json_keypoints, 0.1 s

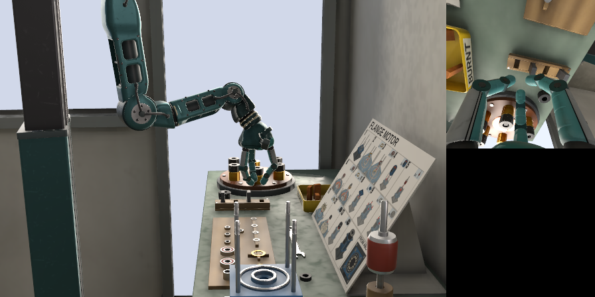R 426 9 79, 0 0 -100, -85 53 0, 23, tips 0 -20 153, 17 10 152, -17 10 152. Camera -9 -1375 505, 23 95 -23, 97 -24 -2
{"arm": {"points": [425.5, 8.5, 199.3, 444.1, -2.5, 79.3, 407.9, 19.8, 79.2], "thumb": [0.0, -19.5, 152.6], "index": [16.7, 9.6, 152.3], "middle": [-17.2, 10.0, 152.4]}}

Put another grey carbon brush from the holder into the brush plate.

{"arm": {"points": [378.7, 13.7, 197.7, 395.2, 1.0, 77.6, 361.0, 27.0, 77.8], "thumb": [0.0, -19.8, 152.7], "index": [16.8, 9.6, 152.7], "middle": [-17.4, 9.9, 152.8]}}
